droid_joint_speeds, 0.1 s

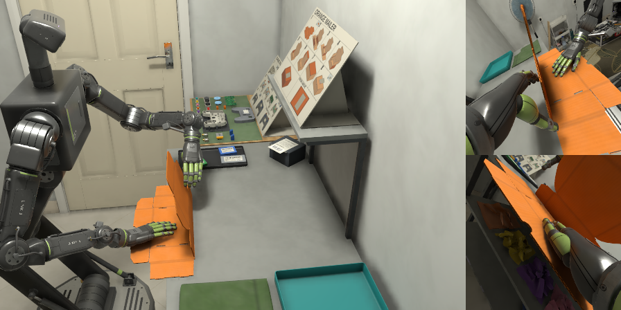R joints -18 36 -37 108 -27 -15 40, 316 -116 711, 38 14 -91, 73 56 39, 30, tips 56 103 74, 27 143 97, 5 152 104, -17 145 97, -40 123 85. L joints 32 28 -33 90 81 -82 -47, 427 94 866, -18 -15 -97, -14 98 -13, 96, tips 16 6 123, 19 -115 116, 4 -118 115, -12 -122 112, -28 -117 92. Torso joints 461. Base. Camera 573 -1377 1850, 2 86 -52, 100 -3 -1

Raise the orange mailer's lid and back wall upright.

[0.00, 0.00, 0.00, 0.00, 0.00, 0.00, 0.00, 0.85, -0.056, 0.029, 0.007, 0.000, 0.000, 0.000, 0.000, 0.000, 0.000, 0.000, 0.000, 0.000, 0.000, 0.000, 0.000, 0.09, 0.03, -0.16, 0.27, -0.22, -0.01, -0.32, 0.00, 0.000, 0.033, -0.006, 0.000, 0.000, 0.000, 0.000, 0.000, 0.017, 0.000, 0.017, 0.013, 0.000, 0.026, 0.026, 0.000, 0.000, 0.000, 0.00]
